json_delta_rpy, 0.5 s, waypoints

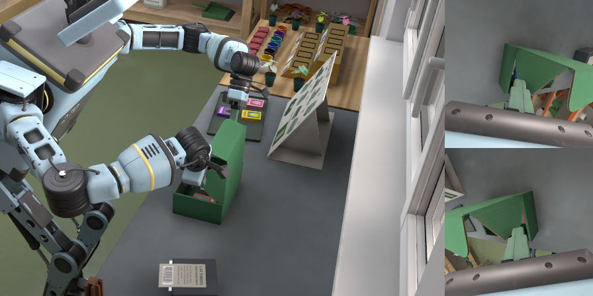R 553 -148 173, 2 50 -86, -1 -86 -50, 0. L 561 147 172, 0 -50 -87, -2 -87 50, 0. Base. Camera 862 -1343 1108, -18 81 -55, 96 26 8

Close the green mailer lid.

{"right": {"position": {"x": 37.4, "y": -18.5, "z": 30.9}, "rotation": {"roll": -0.1, "pitch": 0.1, "yaw": 0.0}}, "left": {"position": {"x": 37.2, "y": 17.0, "z": 31.0}, "rotation": {"roll": 0.1, "pitch": 0.1, "yaw": 0.0}}}
